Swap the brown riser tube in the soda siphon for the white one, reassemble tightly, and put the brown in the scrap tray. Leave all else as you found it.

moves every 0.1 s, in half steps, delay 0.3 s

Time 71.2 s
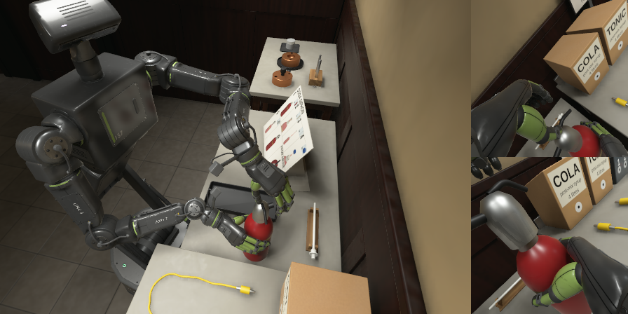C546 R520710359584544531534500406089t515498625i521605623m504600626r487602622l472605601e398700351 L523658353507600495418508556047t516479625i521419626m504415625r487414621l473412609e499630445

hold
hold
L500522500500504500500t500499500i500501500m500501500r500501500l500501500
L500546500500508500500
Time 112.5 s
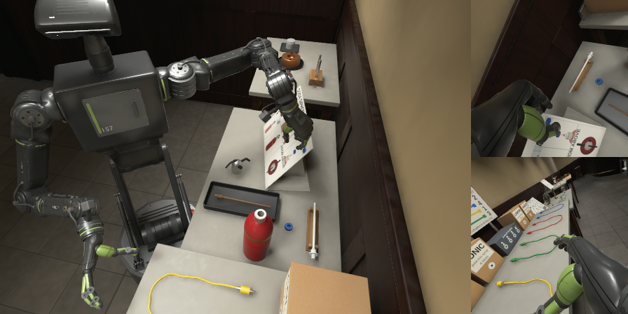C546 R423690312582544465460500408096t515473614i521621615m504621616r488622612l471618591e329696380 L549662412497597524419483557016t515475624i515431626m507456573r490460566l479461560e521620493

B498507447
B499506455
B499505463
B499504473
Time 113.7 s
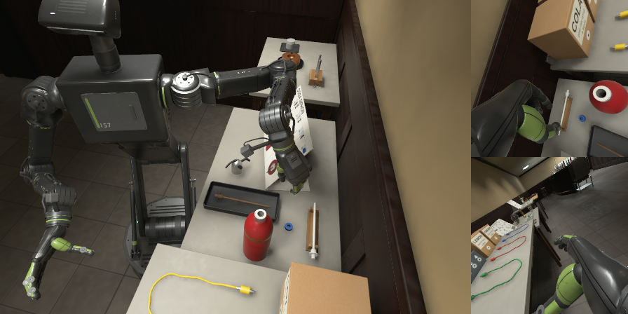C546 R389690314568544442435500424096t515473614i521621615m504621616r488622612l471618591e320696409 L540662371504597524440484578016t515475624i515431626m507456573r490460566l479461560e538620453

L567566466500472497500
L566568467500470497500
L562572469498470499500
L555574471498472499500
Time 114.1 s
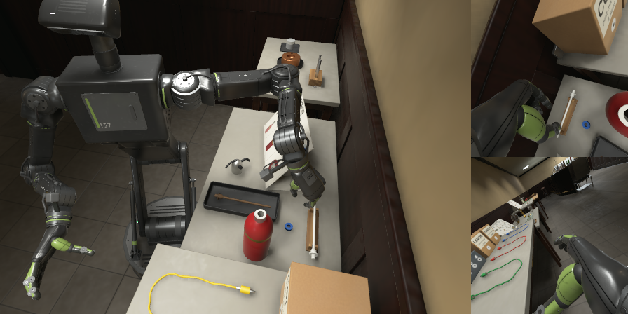C546 R390690314568544442435500424096t515473614i521621615m504621616r488622612l471618591e320696408 L553674365500597525427483566016t515475624i515431626m507456573r490460566l479461560e539622447

L545578473498472499500
L538582472500470497500
L526588473500470497500
L518590473498472499500
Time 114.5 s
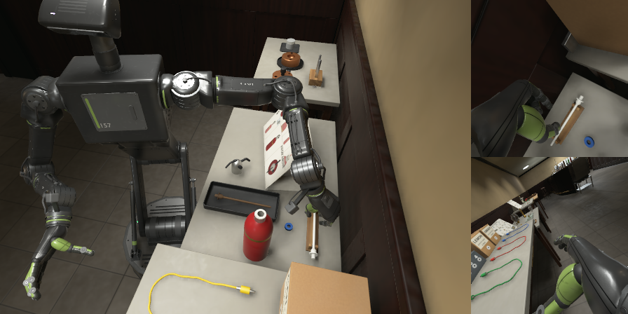C546 R390690314568544442435500424096t515473614i521621615m504621616r488622612l471618591e320696408 L565691358494597524414482549016t515475624i515431626m507456573r490460566l479461560e540626436

L511592478497472497500
L507588480498474496500e479542439
L503572484500478497500e478536446
L501552487498484499500e481530457
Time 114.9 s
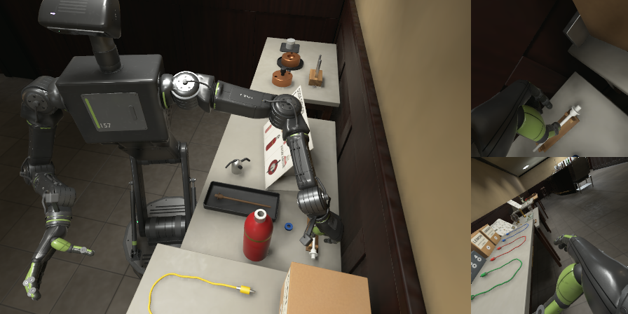C546 R390690314568544442435500424096t515473614i521621615m504621616r488622612l471618591e320696408 L571710352489597523406482529016t515475624i515431626m507456573r490460566l479461560e539635422

L500528494498492499500
hold
hold
L497498503500500500500
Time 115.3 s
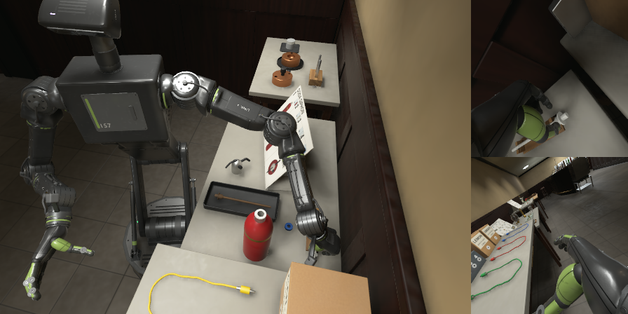C546 R390690314568544442435500424096t515473614i521621615m504621616r488622612l471618591e320696409 L572725348487597521403483515016t515475624i515431626m507456573r490460566l479461560e534643411

hold
L496500499t500498500i500502500
L493514496t500499500
L490528496t500499500i500501500
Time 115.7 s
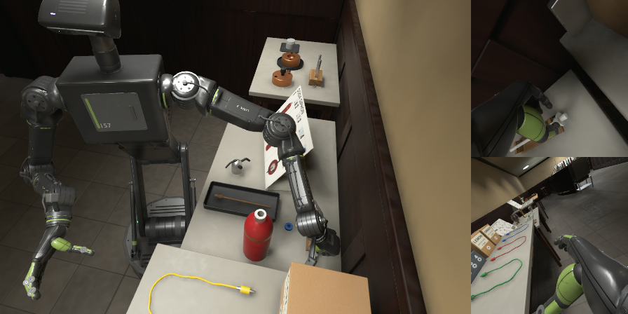C546 R389690314568544442435500424096t515473614i521621615m504621616r488622612l471618591e320696409 L572726349487597521402484514016t515475624i515431626m507456573r490460566l479461560e534643410

L490534502497500500500m499500501
L492532506
L495518506
L496506505
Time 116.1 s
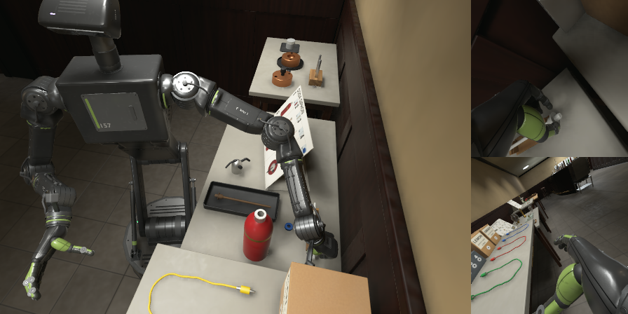C546 R389690314568544442435500424096t515473614i521621615m504621616r488622612l471618591e320696408 L571730348487597521402483515014t515474624i515433626m507456573r490460566l479461560e533645409

hold
hold
Lt500495500i500506500
hold
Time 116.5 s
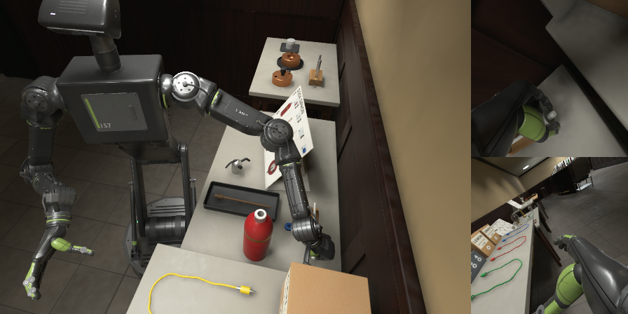C546 R390690314568544442435500424096t515473614i521621615m504621616r488622612l471618591e320696408 L570734348487597520402484515014t515474624i515432626m506456574r490460566l479461560e532647408

L499496502t500495500i500506500
Lt500495500i501507500
Lt500496500i501506500
Lt500496500i501507500
Lt500499500i500503500
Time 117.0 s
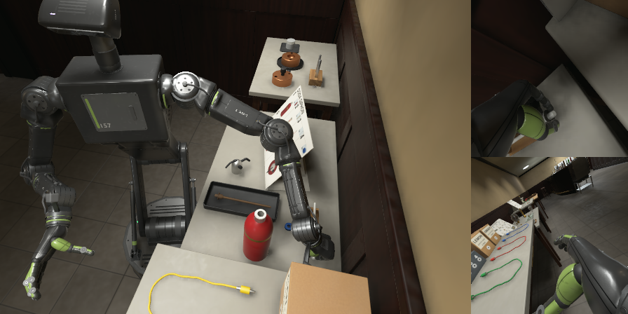C546 R390690314568544442435500424096t515473614i521621615m504621616r488622612l471618591e320696409 L570734348487597520402484515007t515469624i515438626m506456574r490460566l479461560e532647408

Lt501494498i501507497m500500499r500500499l500500499
Lt501488496i502512495m501500497r500500497l500500497
Lt501484494i502515493
L499494502t501485495m500500497r500500497l501500497
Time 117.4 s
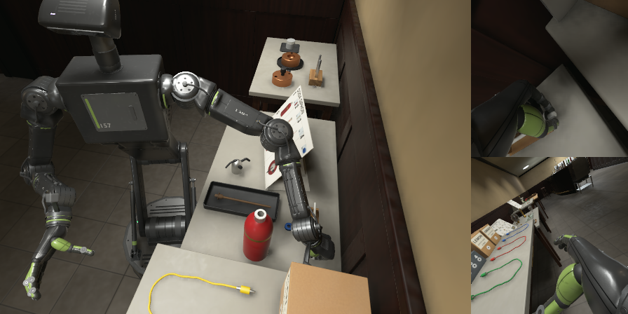C546 R390690314568544442435500424096t515473614i521621615m504621616r488622612l471618591e320696409 L571734348487597520402484515002t515467625i516442627m506456574r490460566l479461560e532647408

L499482502t501485495i502514495m500500497r500500497l501499497
L499468502m500500497
L499462502m500500497r499500497l500500498
L497462500m500500497r499500497l500500498
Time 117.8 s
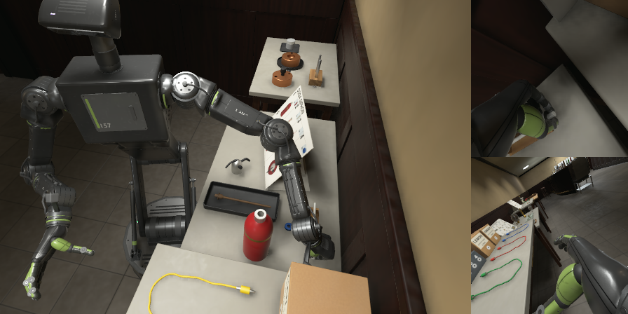C546 R390690314568544442435500424096t515473614i521621615m504621616r488622612l471618591e320696409 L571734348487597520402484515000t515465624i516444625m507456571r491460563l479461557e532647408

L499462502
L499464502m500500497r500499497l500499498
L499476502
hold
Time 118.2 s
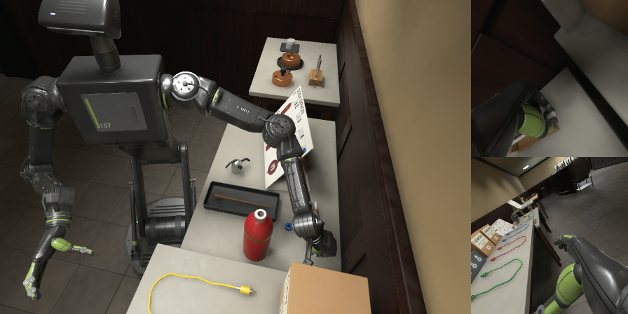C546 R390690314568544442435500424096t515473614i521621615m504621616r488622612l471618591e320696409 L571728348487597519402484515000t515465624i516444625m506456568r490460560l479460554e534644411

Lm500500497r500499499l500499499
L496498502
hold
L497492503t502485495m500499499r500499499
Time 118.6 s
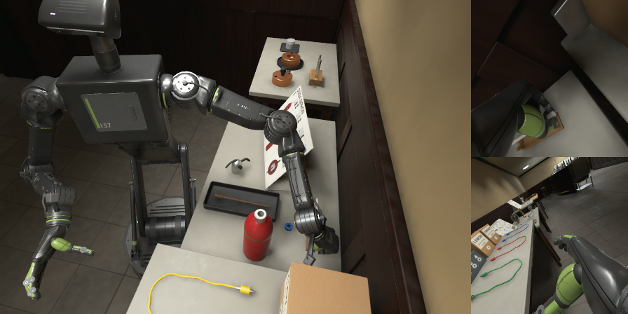C546 R389690314568544442435500424096t515473614i521621615m504621616r488622612l471618591e320696409 L571723348487597519402484515000t515465624i516444625m506456565r490459557l479460552e535642412

L501466508
L500436516
L493412518499500502500
L484398515498504506500
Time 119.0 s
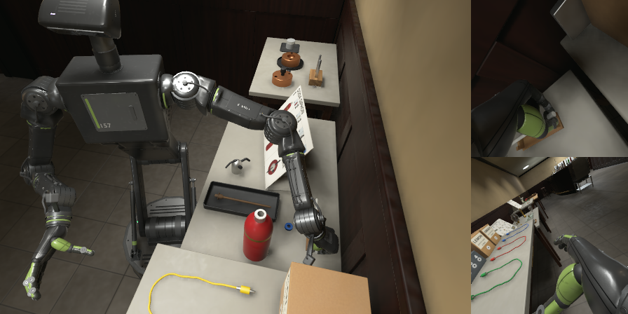C546 R390690314568544442435500424096t515473614i521621615m504621616r488622612l471618591e320696408 L570723348486597520402483515001t515465624i516444625m507456563r490458557l478459551e535642412

L475396510490510515500
L468400506483516522500
L460402503480520525500
L454404497478522526500
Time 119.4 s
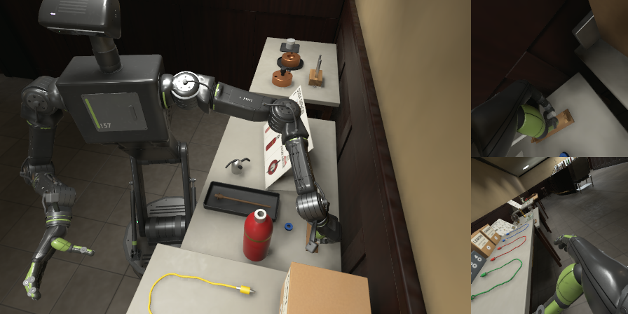C546 R390690314568544442435500424096t515473614i521621615m504621616r488622612l471618591e320696409 L569706351485597518403482516001t515465624i516444625m507455562r490458556l478459551e538635420

L451404495478520526500
L450402493479520527500
L451404495479520527500
L451406495479520527500
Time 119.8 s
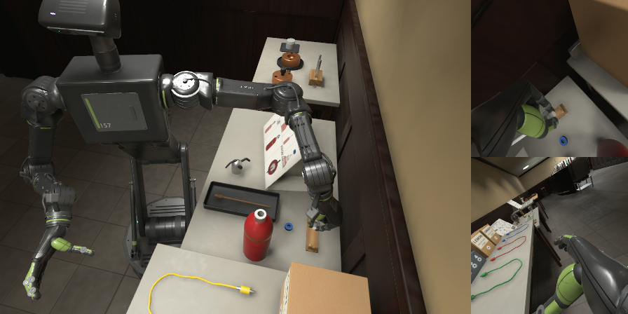C546 R390690314568544442435500424096t515473614i521621615m504621616r488622612l471618591e320696408 L561685351471595508410470533001t515465624i516444625m507455562r490458556l478459551e540628432

L451404495478520528500
L451404495478520528500
L451406495478520526500
L450406493478520526500
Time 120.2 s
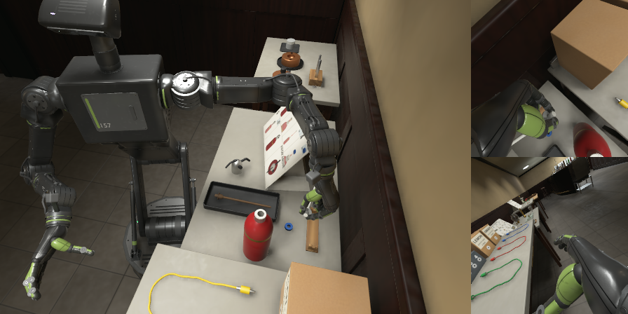C546 R389690314568544442435500424096t515473614i521621615m504621616r488622612l471618591e320696408 L550665350454589498423461551001t515465624i516444625m507455562r490458556l478459551e540624438

L450406493478522526500
L451406492479522527500
L453410493480520525500
L456416493480518523500
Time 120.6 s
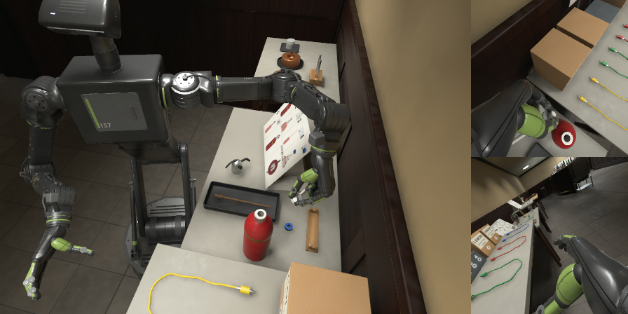C546 R390690314568544442435500424096t515473614i521621615m504621616r488622612l471618591e320696408 L539644348437578492440458568001t515465624i516444625m507455562r490458556l478459551e540623439

L463430497483514520500
L473448498487510515500
L484470500493506508500
hold
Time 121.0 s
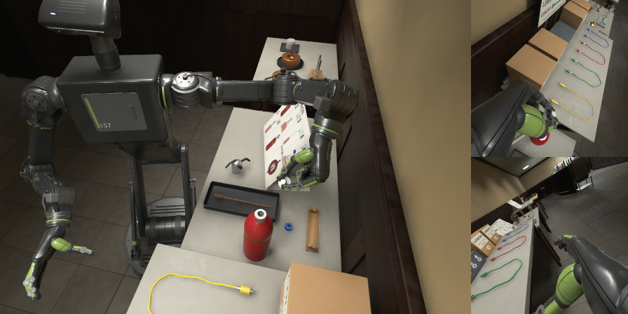C546 R390690314568544442435500424096t515473614i521621615m504621616r488622612l471618591e320696408 L529625346423564492459461582001t515465624i516444625m507455562r490458556l478459551e540623435

hold
hold
hold
hold
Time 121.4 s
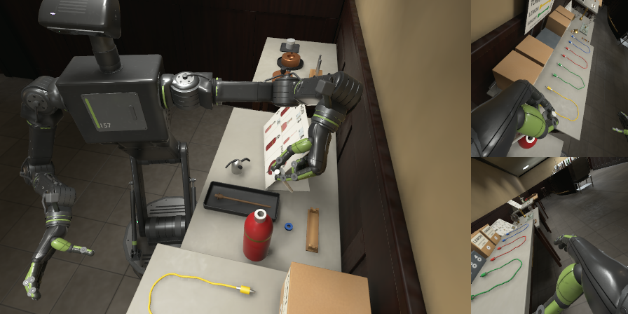C546 R390690314568544442435500424096t515473614i521621615m504621616r488622612l471618591e320696408 L525618346419558493466463587001t515465624i516444625m507455562r490458556l478459551e540623433

L495498503
hold
hold
hold
B500500501
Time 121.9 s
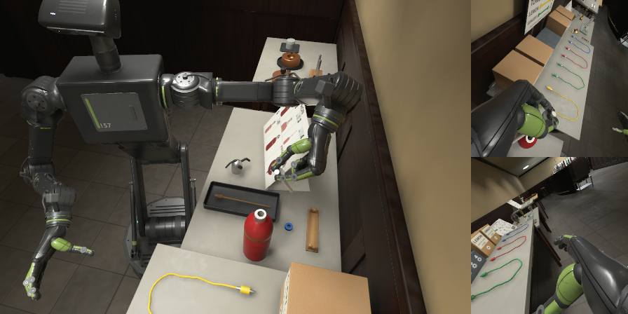C546 R390690314568544442435500424096t515473614i521621615m504621616r488622612l471618591e320696408 L525618346419558493466463587001t515465624i516444625m507455562r490458556l478459551e540623433

B500499508
B501498518
B501496527
B501495536
B501494544
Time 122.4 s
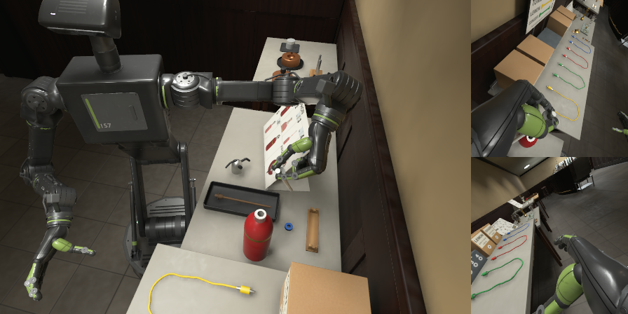C546 R391690314569544443436500423096t515473614i521621615m504621616r488622612l471618591e320696408 L526618348419558491465463586001t515465624i516444625m507455562r490458556l478459551e540623434

B502493552
B502492559
B503492566
L497498500 B503491571
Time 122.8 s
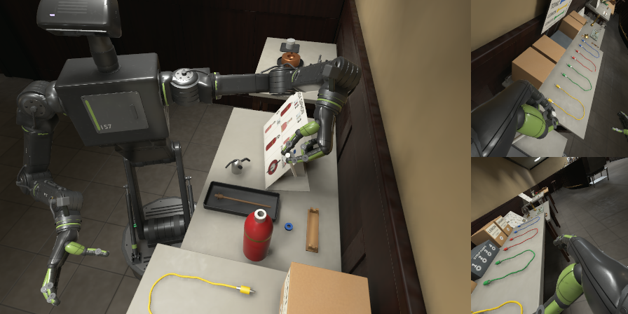C546 R404690312575544451445500416096t515473614i521621615m504621616r488622612l471618591e322696398 L534618362421558482455463581001t515465624i516444625m507455562r490458556l478459551e538623447

B503490575
Lt503485495r499499499 B503490578
B503490581
B503489582
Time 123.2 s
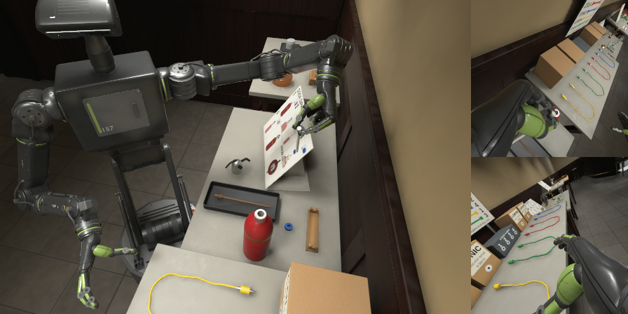C546 R426690313583544467463500407096t515473614i521621615m504621616r488622612l471618591e329696382 L544618387426558466439463571001t515465624i516444625m507455562r490458556l478459551e531623471

B503489582
B503489581
B503490578
B503490575
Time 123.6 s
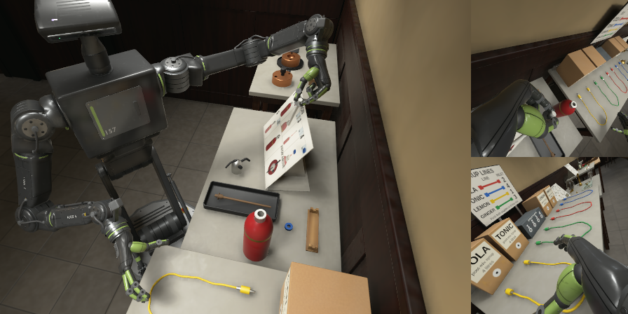C546 R452690320589544488487500401096t515473614i521621615m504621616r488622612l471618591e341696363 L548618421436558449424463554001t515465624i516444625m507455562r489457556l478459551e516623498

B503491571
B502492566
B502492559
B502493552
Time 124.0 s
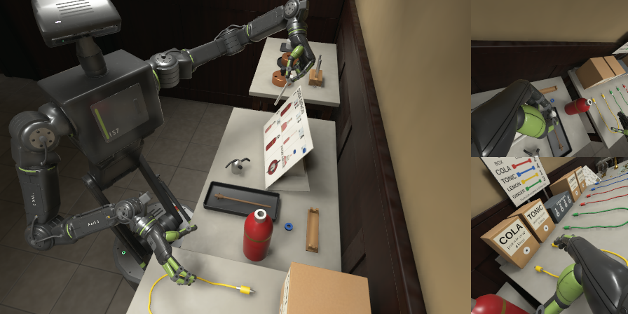C546 R475690332589544509510500401096t515473614i521621615m504621616r488622612l471618591e357696348 L545618452450558436414463535001t515465624i516444625m507455562r489457556l478459551e495623521

B502494545
B501495536
B501496527
B500498518
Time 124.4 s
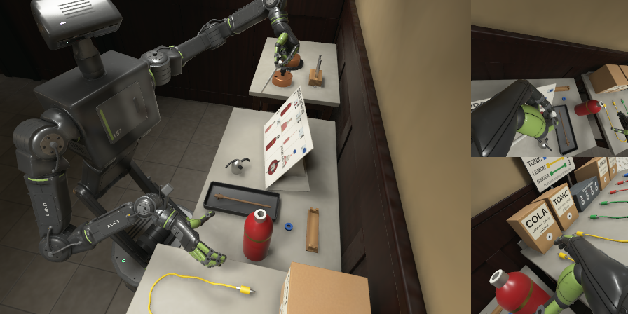C546 R489690344586544524527500404096t515473614i521621615m504621616r488622612l471618591e371696340 L538618475461558428409463519001t515465624i516444625m507455562r489457556l478459551e476623535

B500499509
hold
hold
R516522503 L494498473497502500500
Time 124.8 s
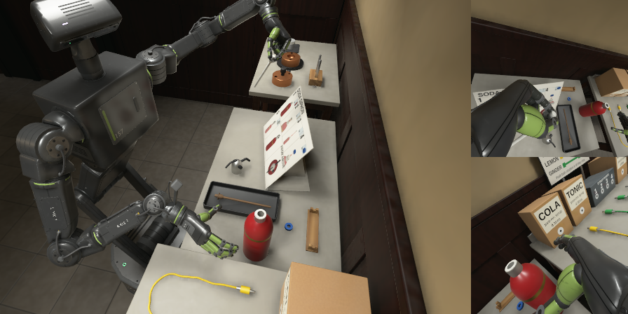C546 R495690350584544531534500406096t515473614i521621615m504621616r488622612l471618591e378696336 L534618484467558426408463513001t515465624i516444625m507455562r489457556l478459551e466623540

R532548509 L491498447494504498500
R548560515501500498500 L490500420490506496500
R558560519e542514537 L489498403487508497500
R565550522e555508537 L486498395484510497500
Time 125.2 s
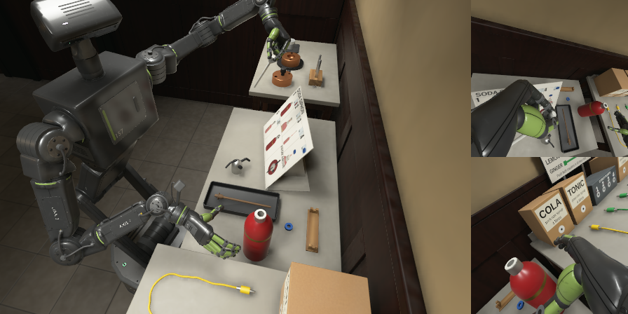C546 R498694351584544531534500406096t515473614i521621615m504621616r488622612l471618591e379696337 L533618481466557425408464514001t515465624i516444625m507455562r489457556l478459551e465623540

R568538525e559506538 L484498393484510497500
R561530524 L484500393486508495500
R548522518t500503502i500495503m500496503r500494504l501497503 L486500395486508495500
R528512511t500505503 L484498393484508497500
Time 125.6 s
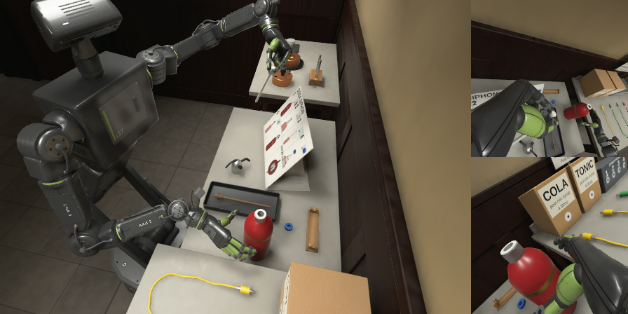C546 R511706356584544531534500406096t515473614i521621615m504621616r488622612l471618591e388699345 L531618460462550422408468524001t515465624i516444626m507455562r489457556l478459551e469625538

Ri500495503m500496503r500494504l500497503 L486498392484508497500
R498498499i500496503m500496503r500494503l500496504 L486498392486508495500
Rm500496503r500494503l500495504 L486498392486508495500e542510455
Rt500501501i500497503m500495503r500495503l500495504 L486500395487508497500e542510449
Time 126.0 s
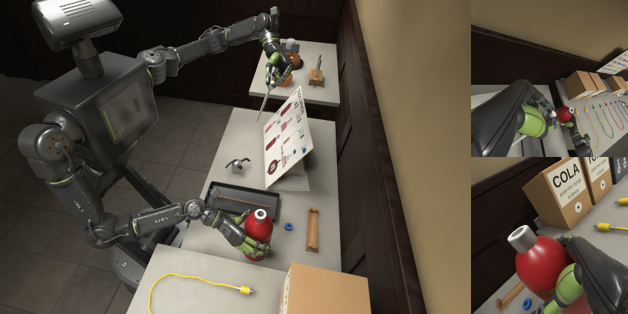C546 R520711359585544531534500406096t515476616i521616617m504618618r488617616l472615594e397700352 L529618437459543420409473533001t516465624i516444626m507455562r489457556l478459551e477628532

R497498500t500503502i500495503m500495503r500496503l500492505 L486498395486508495500
Rt500503502i500494503m500495503r500496502l500492505 L487498393484508497500
Rt500504502i500492504m500495503r500495502 L487500393484508497500
Rt500505503i500499501m500495502r499495501l500495503 L484500393486508495500
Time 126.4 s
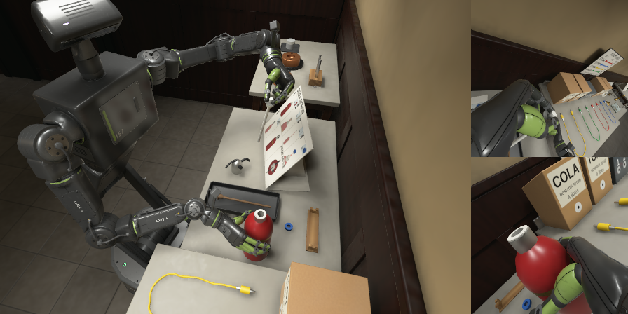C546 R520710359585544531534500406096t515479618i521613620m504613622r488611619l472609599e397700352 L527618414454536419411479541001t516465624i516444626m507455562r489457556l478459551e486630521

Rt500505503m500495501l500495502 L486500395487508497500
Rt500505502i500501499m500495500r500495500l500496502 L486500395487508497500e529512421
Rt500506502m500495500r500495500 L486498395486508495500
Rt500501500m500495500r500495500l500494502 L486498400486506495500
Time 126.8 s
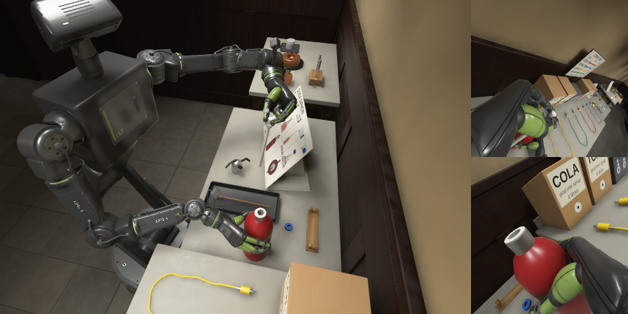C546 R520710359585544531534500406096t515483621i521609623m504606625r488605621l473599605e397699352 L524618390449528419414487549001t516465624i516444626m507455562r489457556l478459551e495635506

Rm500494501r500495500l500497501 L488500407487506497500
Rm500494500r500494500l500501499 L491500428490504496500t501486495
Rm500495500r500494500 L491498450493504499500
Rm500501500r500501500l500506498 L494496476
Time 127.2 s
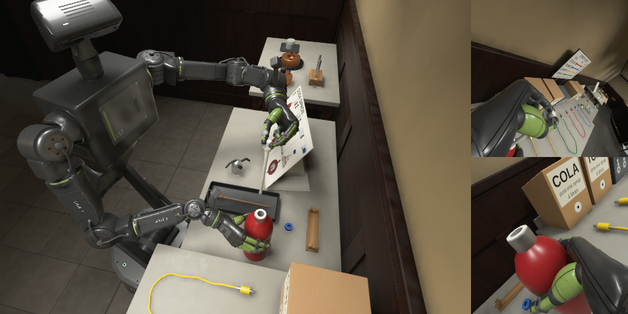C546 R520711359585544531534500406096t515488623i521609622m504600625r487600621l473593608e397700352 L522618368445521419417494555001t516465624i516444626m507455562r489457556l478459551e501638488

Rt500515503i500493502m500498500
Rt501530505i500486504m500494500 L499496502498498499500
Rt501539503i499481504m500490500r500499501
Rt501532502m500487500r501494501 L497500500
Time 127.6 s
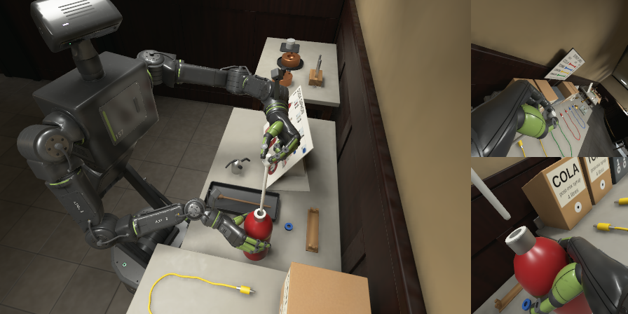C546 R520711359585544531534500406096t515486622i521609622m504597625r487598621l472597606e397700352 L521618359443519420418497558000t515465624i516444626m507455562r489457556l478459551e502640477

Rt501539500i500479504m500478498r501491501 L497502500
Ri500481504r501492501 L497514503502500501500
L496530505500500503500
Rm500480498r500493501 L497538503500500503500
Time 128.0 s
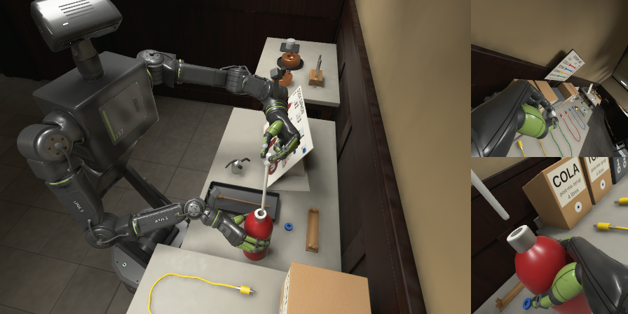C546 R520710359585544531534500406088t515496624i520600624m504598625r487599622l472599605e397700352 L521618359443518420418498557000t515465624i516444626m507455562r489457556l478459551e502640477

L499542502e495520506
L497552500
L496568502
L497582500
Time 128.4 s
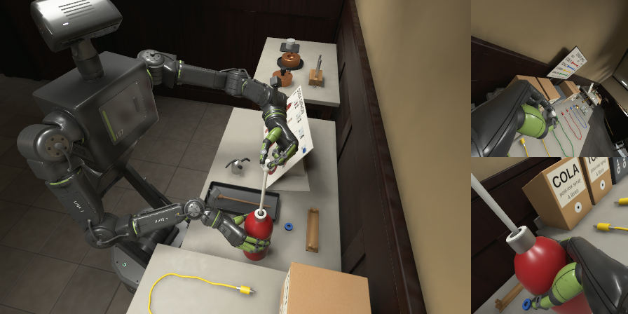C546 R520710359585543531534500406089t515494624i521600625m504596626r487597622l472599605e397700352 L521625360443518420418496557000t515465624i516444626m507455562r489457556l478459551e501644478

L497592500
L497596500
L497594500
L497592500
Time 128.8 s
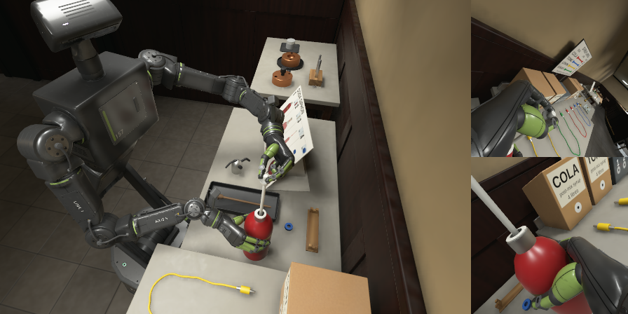C546 R520710359585543530534500406089t515494624i521600625m504596626r487597622l472599605e397700352 L521641360443518420418496557000t515465624i516444626m507455562r489457556l478459551e499652479

L499586502e475546492
L497568500
L497550500t502487496i503515494
L497526500
